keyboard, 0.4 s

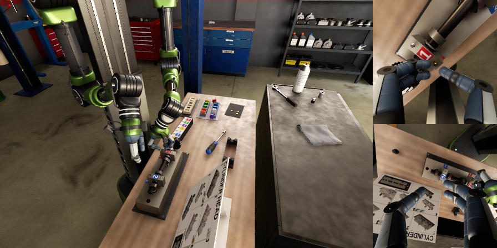R -179 489 461, 0 100 0, -13 0 99, 35, tips 0 -27 146, 12 25 147, -12 25 147. L -134 674 662, 1 100 0, -94 1 -35, 14, tips 0 16 129, 12 -15 131, -12 -15 131. Base. Camera 1599, -2 62 79, 100 2 0

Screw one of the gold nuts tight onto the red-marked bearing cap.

L> f4
